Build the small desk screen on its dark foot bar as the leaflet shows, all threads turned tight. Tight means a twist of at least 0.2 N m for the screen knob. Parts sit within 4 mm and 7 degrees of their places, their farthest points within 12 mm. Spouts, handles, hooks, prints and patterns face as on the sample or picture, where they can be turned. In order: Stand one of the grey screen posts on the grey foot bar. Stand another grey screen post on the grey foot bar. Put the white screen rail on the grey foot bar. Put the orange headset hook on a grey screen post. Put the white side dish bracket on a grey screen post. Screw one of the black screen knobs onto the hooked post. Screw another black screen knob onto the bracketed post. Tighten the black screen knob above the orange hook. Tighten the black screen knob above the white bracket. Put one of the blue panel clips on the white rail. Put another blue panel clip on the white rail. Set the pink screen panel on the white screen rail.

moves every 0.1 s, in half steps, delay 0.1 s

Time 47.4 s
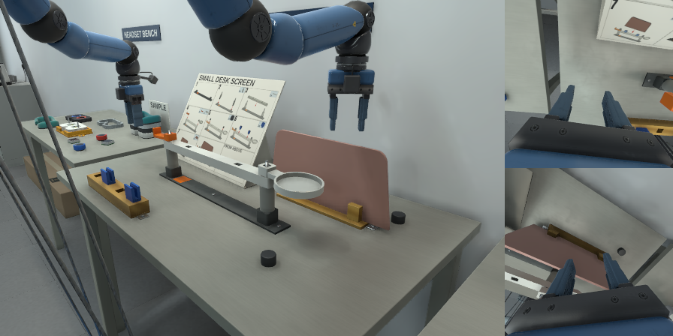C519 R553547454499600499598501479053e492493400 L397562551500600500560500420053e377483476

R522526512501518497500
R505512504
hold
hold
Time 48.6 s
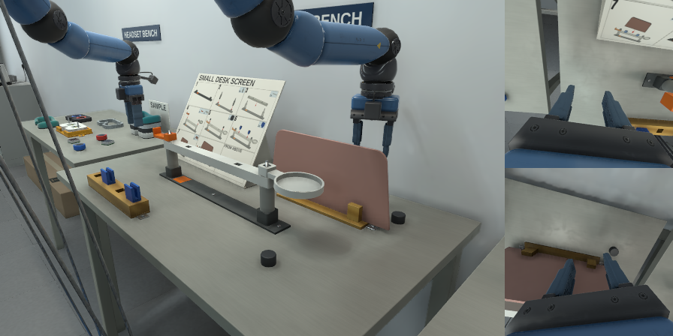C519 R565562445500600500590500456053e501488400 L397562551500600500560500420053e377483476

R544558436500524500500
R540554441500520500500
R530538454501516497500
R519524471501510497500
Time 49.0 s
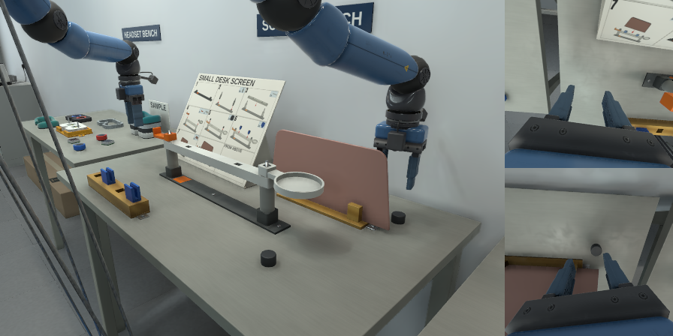C519 R574575432499600500581501442053e511482397 L397562551500600500560500420053e377483476

R507512486500504500500
hold
hold
hold
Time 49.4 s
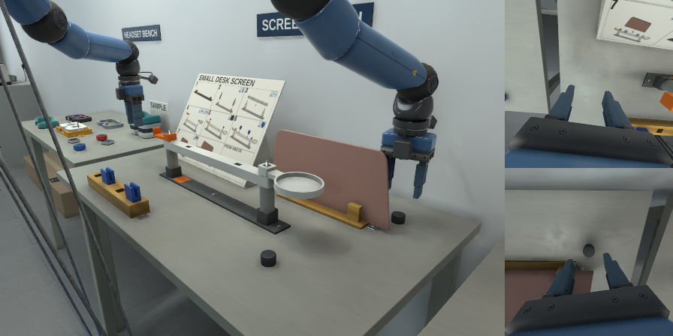C519 R576577429499600500579501439053e515478397 L397562551500600500560500420053e377483476

R500500500
R500504500e500504500 L500504500
R500516500e498518501 L500516500e499520498
R500534500e498534501 L500532500e501536497
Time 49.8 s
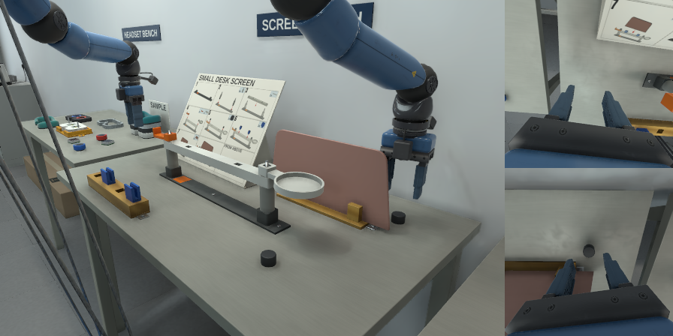C519 R576578429500600500579500439053e515478397 L397563551500600500560500420053e377483476

R500546500e505536504 L500546500e499544498
R501550502e514524507 L500550500e500542500
R501548502e518516510 L500548500e500540500
R500540500e500540500 L500540500e499542498
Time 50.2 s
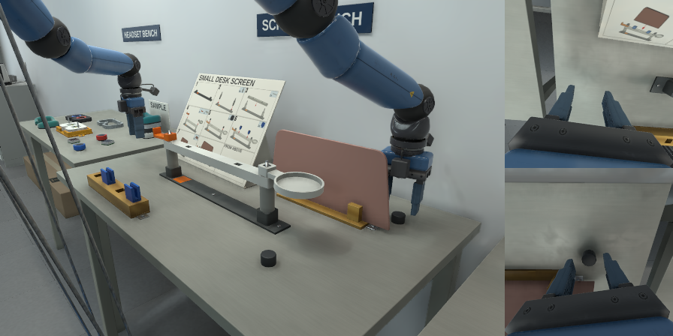C519 R576588429500600500579500439053e517484398 L397573551500600500560500420053e377492476

R499528498e478570488 L500526500e500544496
Re482546490 L499510498
hold
hold
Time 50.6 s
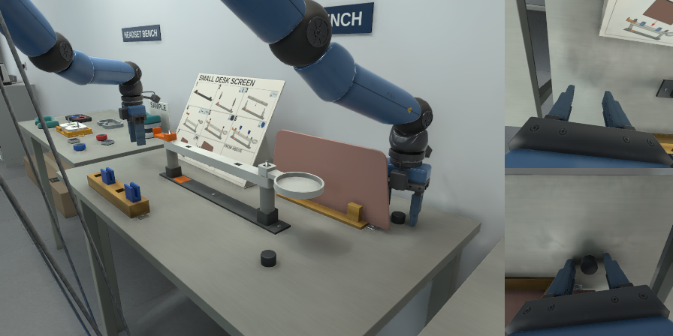C519 R576593429500600500579500439053e515495397 L397578551500600500560500420053e376500476

L500502500
hold
R500500500500500500465
hold
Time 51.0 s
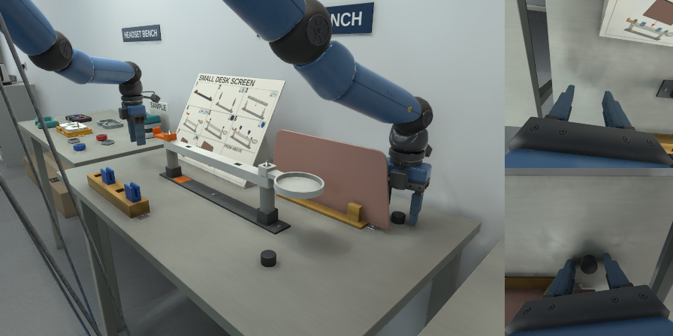C519 R576593429500600500579500439053e515494397 L397578551500600500560500420053e377499476

hold
hold
hold
hold
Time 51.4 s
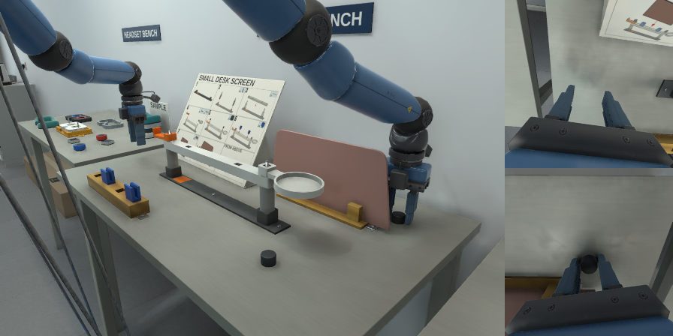C519 R576593429500600500579500439029e515494397 L397578551500600500560500420053e377499476

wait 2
R500498500
R500488500
R500478500
R499484498
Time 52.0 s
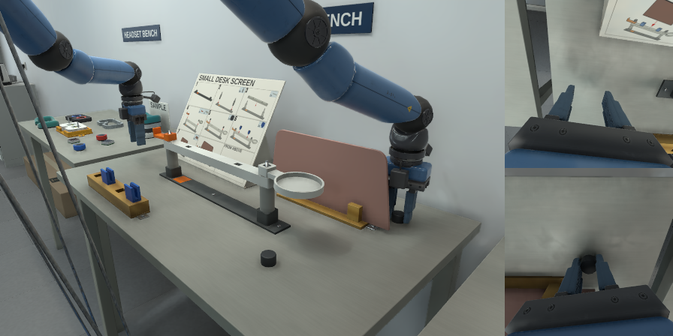C519 R576592429500600500579500439028e514496396 L397578551500600500560500420053e377499476

hold
hold
hold
R500498500 L500498500
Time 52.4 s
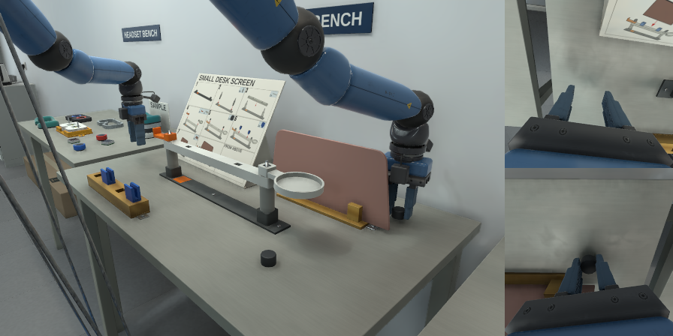C519 R576590429500600500579500439028e512498395 L397578551500600500560500420053e377499476

R500488500e498490501 L500488500e499490498
R500472500e500472500 L499472498e499474498
R500456500e497464499 L500456500e499464498
R497452499e493466497 L499452498e500464496
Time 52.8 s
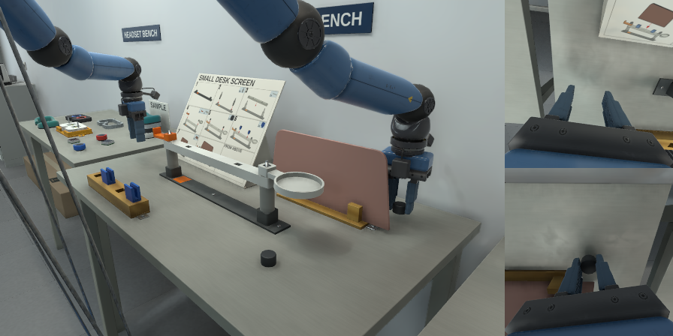C519 R576586429500600500579500439028e512495395 L397574551500600500560500420053e376497476

R497456499e494466499 L499456498e498464497
R499466498e501458502 L500466500e500460500
R500482500e508460505 L500482500e500466504
Re505480504
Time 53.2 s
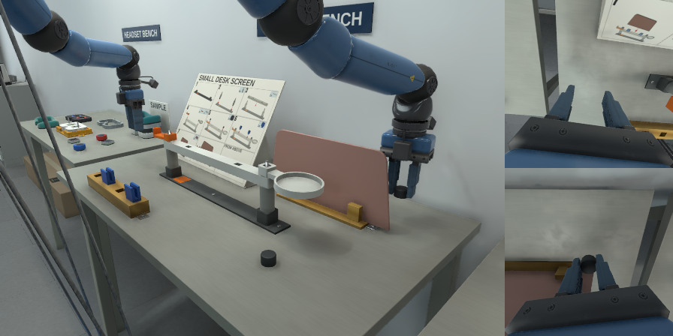C519 R576577429500600500579500439028e511487395 L397565551500600500560500420053e376488476

hold
hold
L500498500
hold
R494488509500486500500
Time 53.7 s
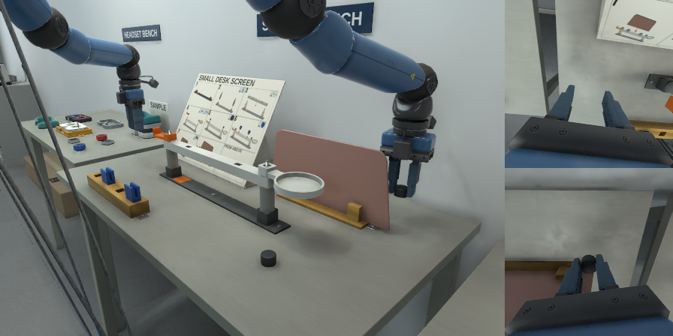C519 R576577429500600500579500439028e512485395 L397565551500600500560500420053e377487476

R485476524500464500500
R475464538500442500500
R467454548500426500500
R462448556500418500500
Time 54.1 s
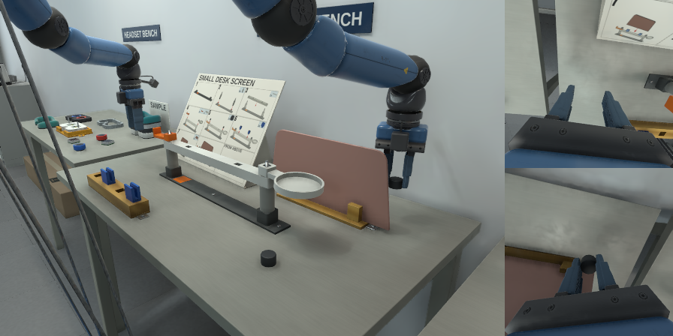C519 R573572434500600500592500461028e508488396 L397565551500600500560500420053e377487476

R460446557500416500500
R459448555498414501500
R457450554498414501500
R457450554501416502500
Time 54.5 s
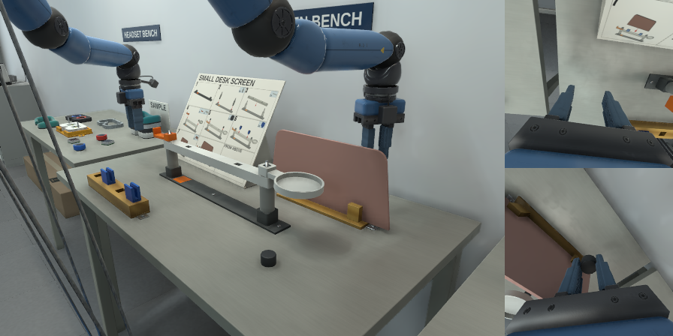C519 R564561447500600499597500525028e501491399 L397565551500600500560500420053e377486476

R454452554501416502500
R451452553500416500500
R446452552498414501500
R443454551498414501500
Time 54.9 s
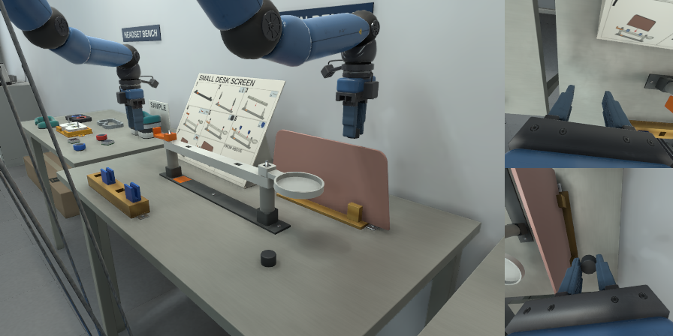C519 R554550459501600500562500578028e496492404 L397565551500600500560500420053e377486476

R441454552500416500500
R437458550500416500500
R432460549501414502500
R423462547499414503500
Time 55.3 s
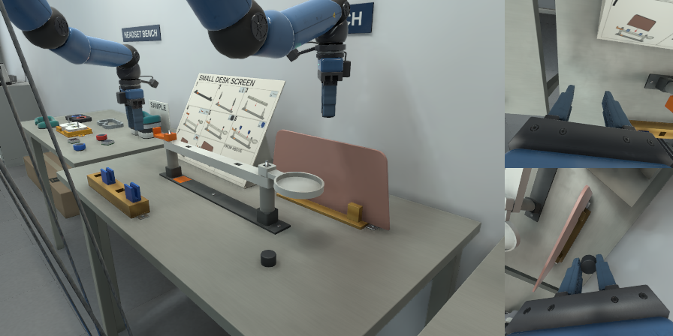C519 R541540470501600500502500600028e490492409 L397565551500600500560500420053e377487476

R420464545498416501500
R415466545500416500500
R408470545500414500500
R404474543500416500500
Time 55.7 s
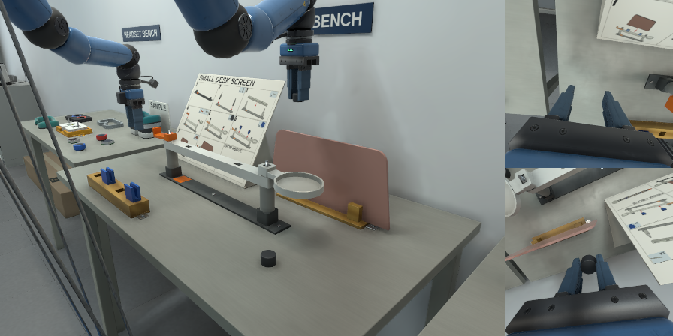C519 R523532481501600500440501580028e484492414 L397565551500600500560500420053e377487476

R400478541498416501500
R396482539499416503500
R392486536501416502500
R393490534500414500500
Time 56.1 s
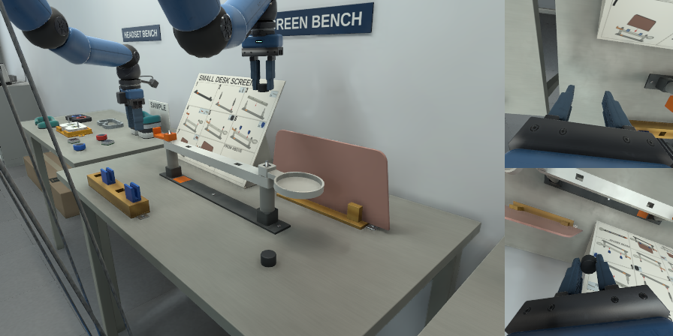C519 R501527490501600500404501527028e474492418 L397565551500600500560500420053e377487476

R398496530500414500500
R406502528499416503500
R411508524499416503500
R419512522500414500500
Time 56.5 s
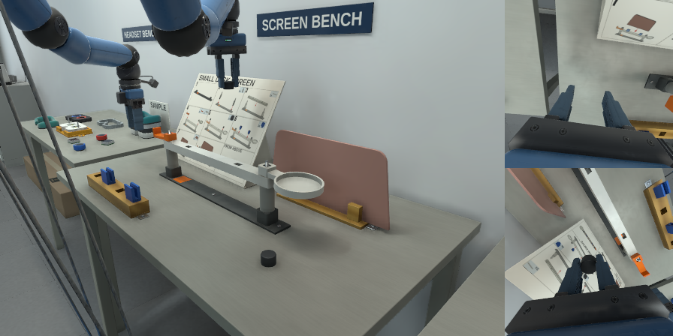C519 R478526497500600500407500463028e465491422 L397565551500600500560500420053e377487476

R427516519500416500500
R436520515501416502500
R442522514501416502500
R447524510500416500500
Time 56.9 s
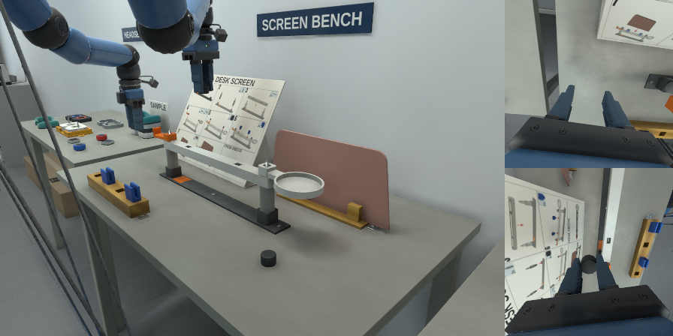C519 R462530502500600500449500414028e458490424 L397565551500600500560500420053e377487476

R453526509500414500500
R456528509501414502500
R459528510501416502500
R463530510500416500500
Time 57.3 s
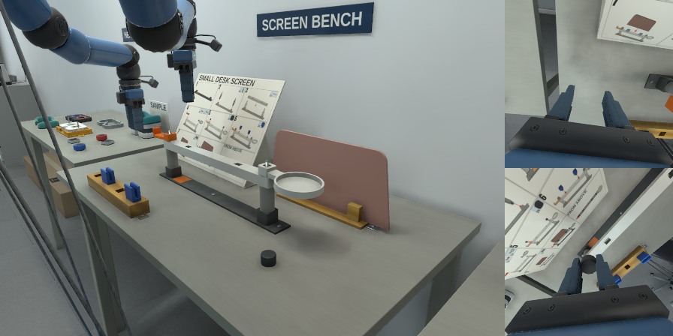C519 R451536504500600500512500401028e453489425 L397565551500600500560500420053e377487476

R464532507500414500500
R468534506500414500500
R468534506501416502500
R470536505501416502500
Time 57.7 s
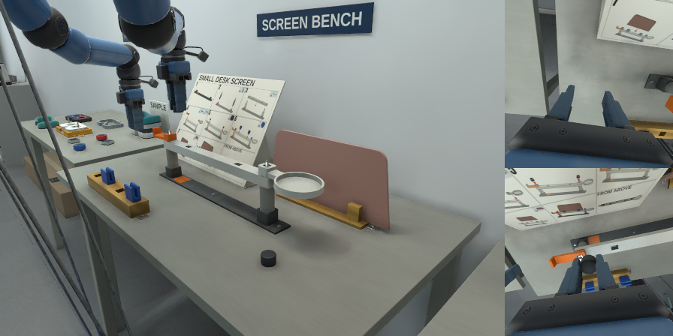C519 R443543506500600499570499429028e450487427 L397565551500600500560500420053e377487476

R473538506500418500500
R477536505502430499500
R483532504501446502500
R489520502501468502500
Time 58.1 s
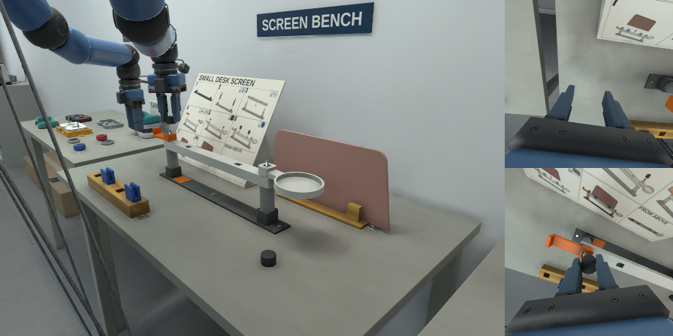C519 R437552507501600500598499481028e447485428 L397565551500600500560500420053e377487476

R496506500500488500500
hold
hold
hold
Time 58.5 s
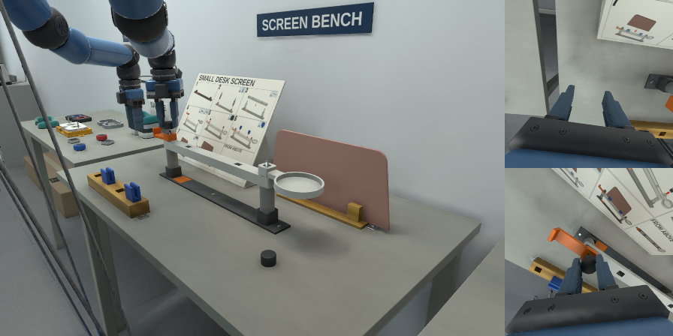C519 R435555507500600499600500495028e446484429 L397565551500600500560500420053e377487476

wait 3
R501502497
R500506496503500501500
R499510498
R500514500
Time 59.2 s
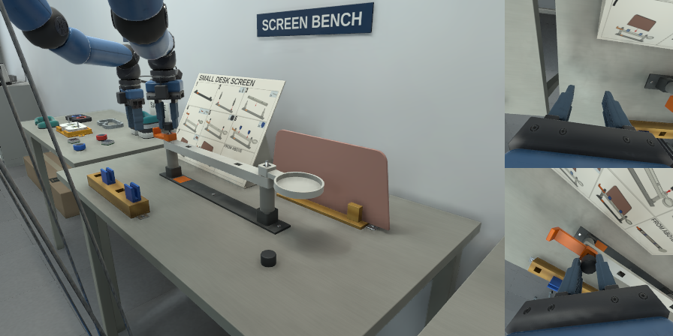C519 R435556507500600500600500495028e446485428 L397565551500600500560500420053e377487476

R500514500
R500510500500506500500
R500504500500542500500
R499500498500582500500
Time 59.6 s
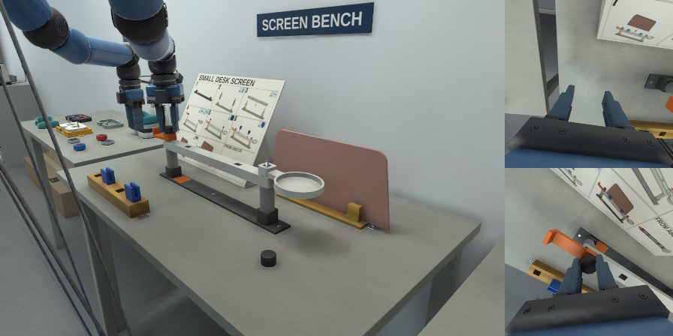C519 R435558507500600500599500489028e446485429 L397565551500600500560500420053e377487476

R499500498500600500500
R500500500500604500500
R500500500500604500500
R500500500500604500500
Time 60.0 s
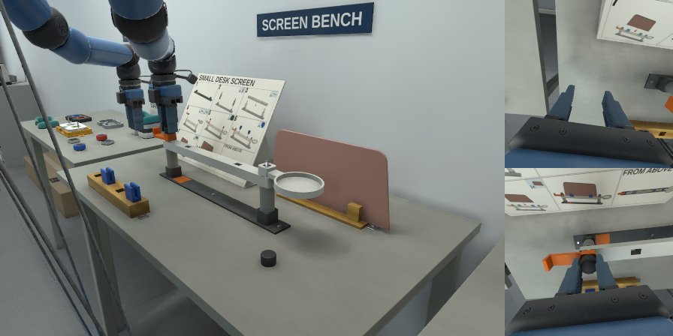C519 R435558507500600500565500424028e446485429 L397565551500600500560500420053e377487476

R500500500500602500500
R500500500500602500500
R500500500500604500500
R500500500500604500500
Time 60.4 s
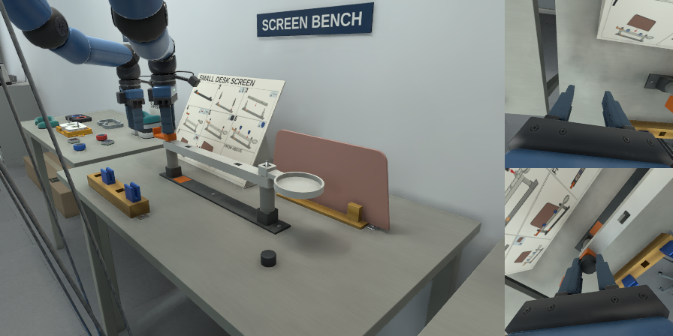C519 R435558507500600500502500400028e446484429 L397565551500600500560500420053e377487476

R500500500500602500500
R500500500500602500500
R500500500500604500500
R500500500500604500500
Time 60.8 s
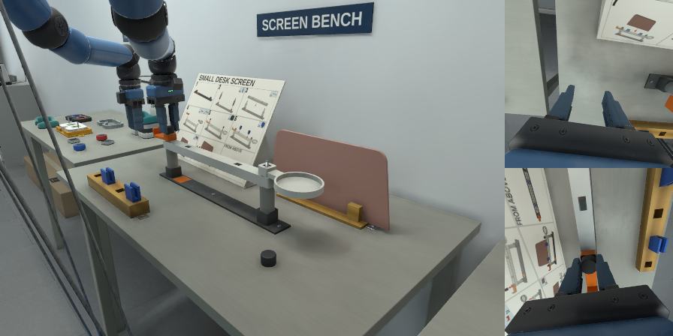C519 R436558507500600500424500436028e446484429 L397565551500600500560500420053e377487476

R500500500501604502500
R502500499501604502500
R502500499500602500500
R500500500500602500500
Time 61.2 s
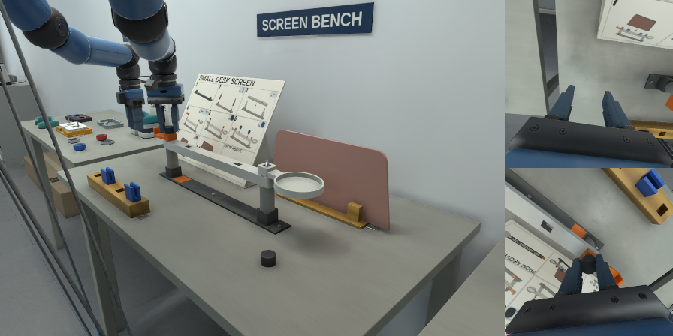C519 R436558507500600500400500509028e446485429 L397565551500600500560500420053e377487476

R500500500500604500500
R502500499500604500500
R502500499500604500500
R502500499500602500500
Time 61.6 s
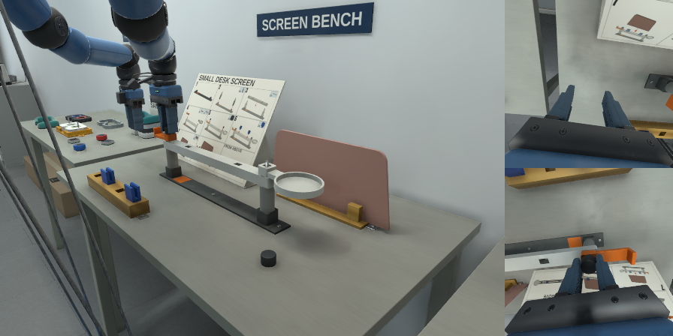C519 R436558507500600500436500577028e446484429 L397565551500600500560500420053e377487476

R502500499500602500500
R501500497500604500500
R501500497500604500500
R501500497500602500500
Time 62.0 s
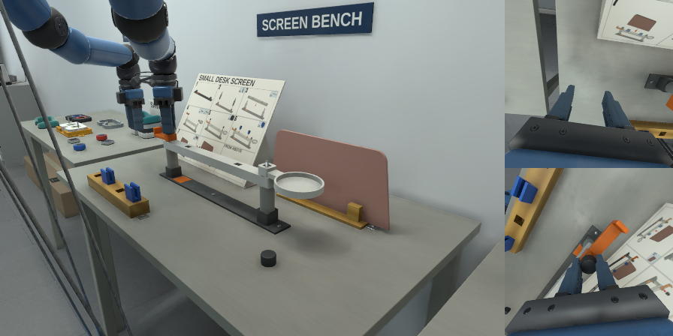C519 R436558507500600500510500600028e446485429 L397565551500600500560500420053e377487476

R499500498500602500500
R499500498500604500500
R499500498500604500500
R500502500500596500500
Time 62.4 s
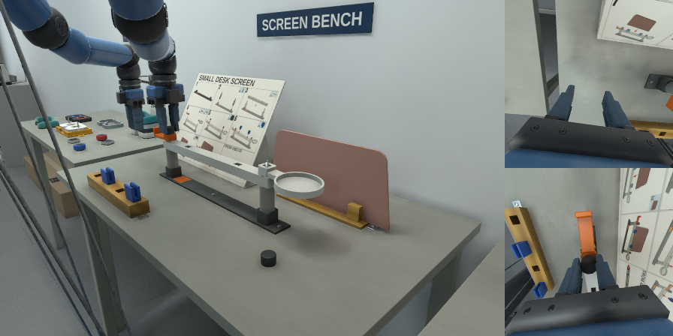C519 R436558507500600501577500563028e446485429 L397565551500600500560500420053e377487476

R500500500500558500500
R501500497500520500500
hold
hold
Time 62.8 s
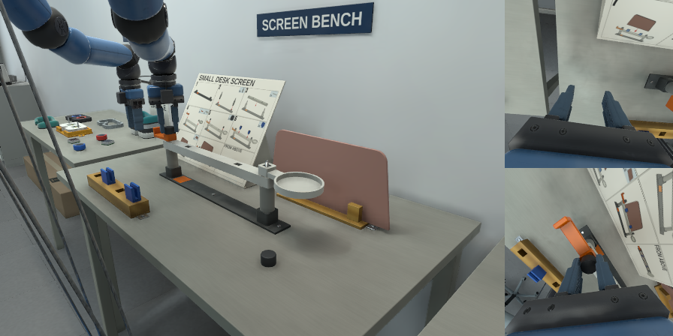C519 R435558507500600501595500532028e446485429 L397565551500600500560500420053e377487476

R500500500500500500518
hold
hold
hold
hold
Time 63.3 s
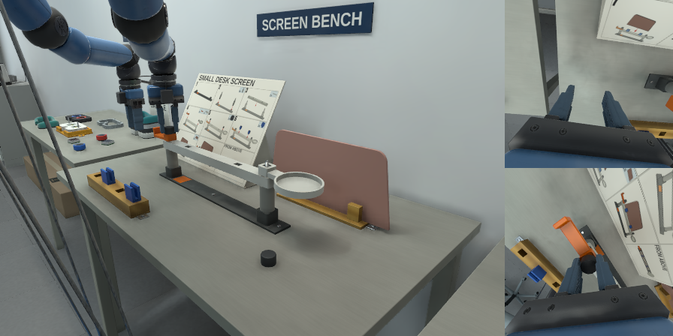C519 R435558507500600501595500532032e446485429 L397565551500600500560500420053e377487476

R500500500
R500496500 L498498501
R499480498 L493494507
R499460498 L485488517
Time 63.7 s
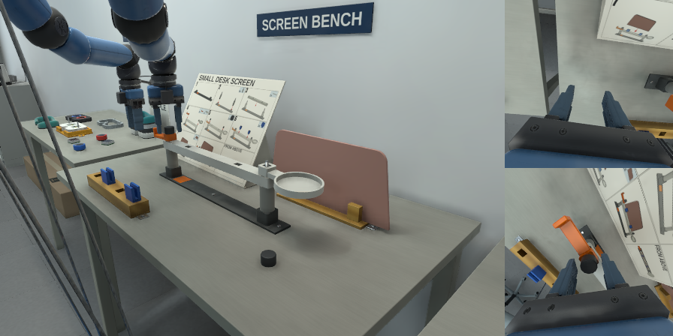C519 R436558507500600501595500532046e446485429 L397565551500600500560500420053e377486476

R500438500 L475484528
R500430500 L470484534
R500460500 L476496525
R499496498 L487510513
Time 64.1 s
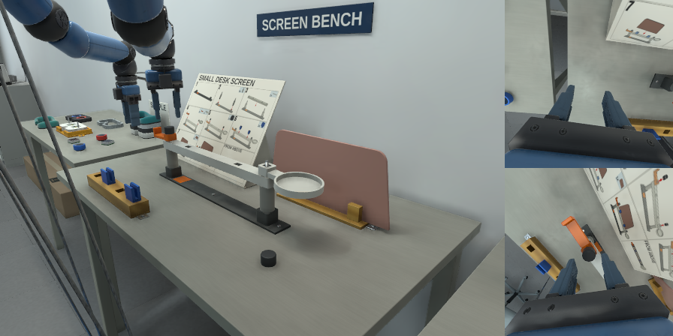C519 R436546507500600501595500532046e447486427 L392562556500600500560500420053e375481482

R502508499 L496510505
R502504499
hold
hold
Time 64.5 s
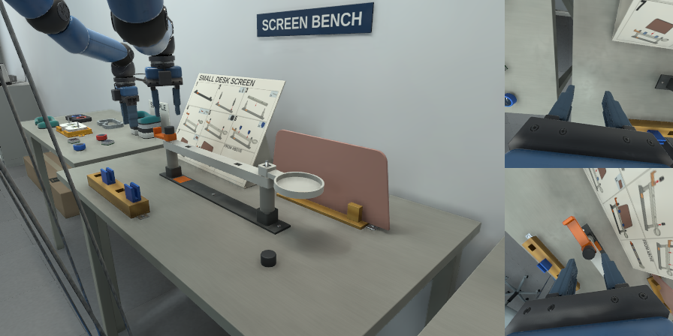C519 R436546507500600501595500532046e447486427 L390564558500600500560500420053e375478485

hold
hold
L497500499
hold
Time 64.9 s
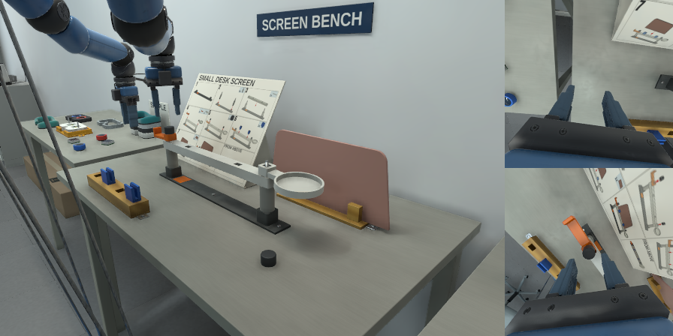C519 R436546507500600501595500532046e447486427 L390564558500600500560500420053e375478485

L499498498
hold
hold
B499500499
B494499489
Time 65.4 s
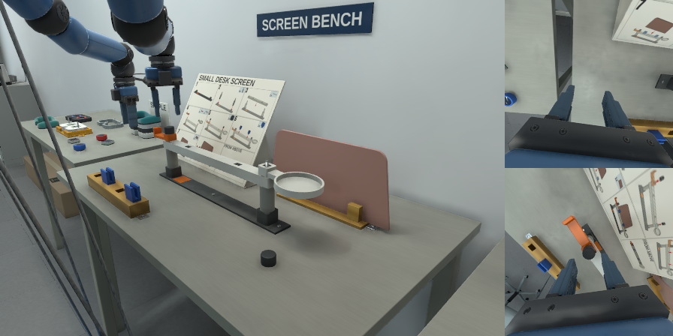C519 R436546507500600501595500532046e447486427 L390564558500600500560500420053e374479484

B487496472
R501498497500500500500 B480494456
B476493449
B478493453
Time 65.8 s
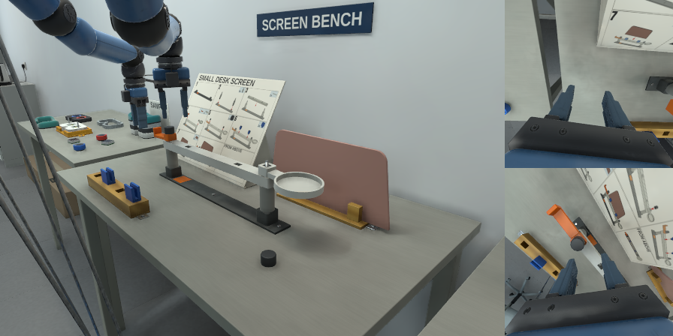C519 R444547500500600500597500524046e449486418 L403565554500600499553499415053e382479481

R499496493 B485495467
B494498486
hold
L497512514499500499500
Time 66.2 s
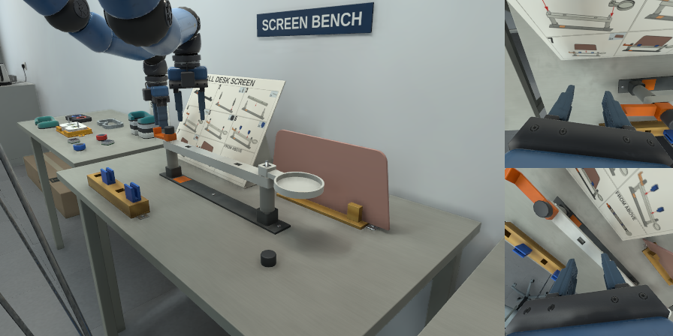C519 R456545483500600502599500514046e452486405 L421562542500600501544501410053e392479474

hold
hold
hold
hold
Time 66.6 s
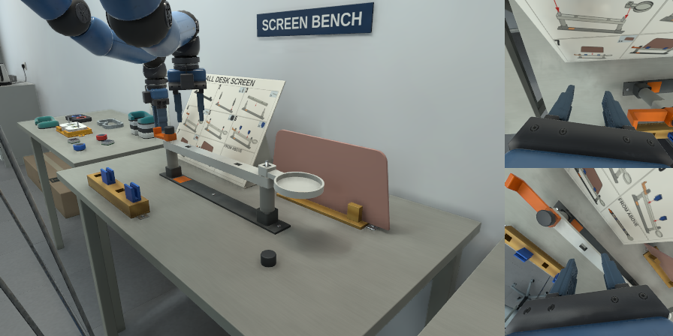C519 R455547488500600500599500514046e452486406 L420565546500600499544499410053e391479475

hold
hold
hold
R503504489500486500506 L506490489500496500497
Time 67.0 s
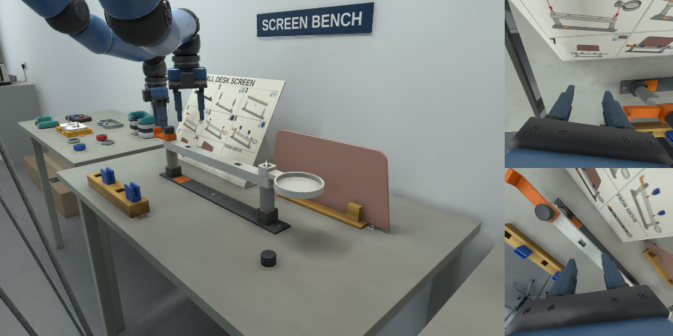C519 R456546485500600501599500514046e452486406 L420563544500600500544500410053e392479474

R508506468500470500500 L514472465500492500500
R514508445500452500500 L522456438500486500500
R519510433500440500500 L528444422500482500500
R522514427500432500500 L534450411499482501500
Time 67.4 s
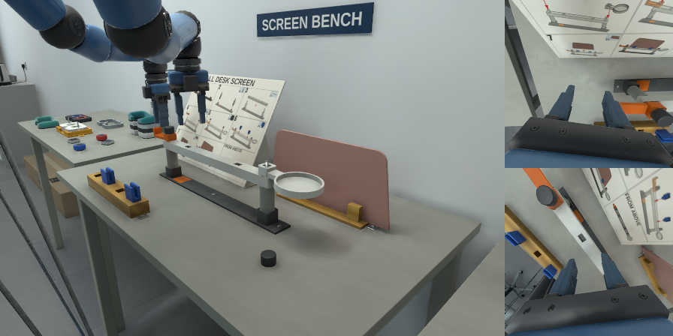C519 R457547480500600500593500536046e453492400 L423558538500600500550500413053e390488465

R522516427500428500500 L537462405499480501500
R523518429499424501500 L537480405499480501500
R525518430497424500500 L536498406497480500500
R526518429499426499500 L528512424497484500500
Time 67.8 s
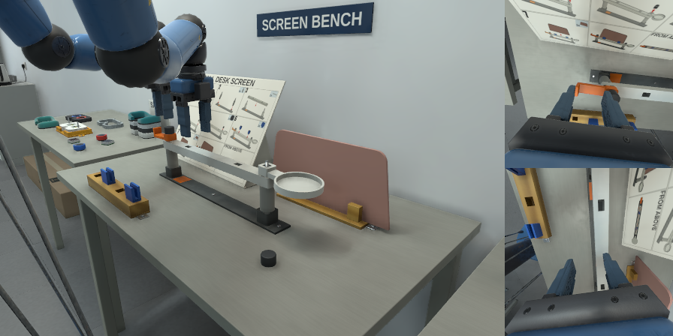C519 R462551464499600501561500579052e454501385 L431550518500600501562501422050e389499450

R526518426500426500500 L517520451500490500500
R529516426500424500500 L509514475500494500500
R531516427499424499500 L503506492
R531518430499426499500
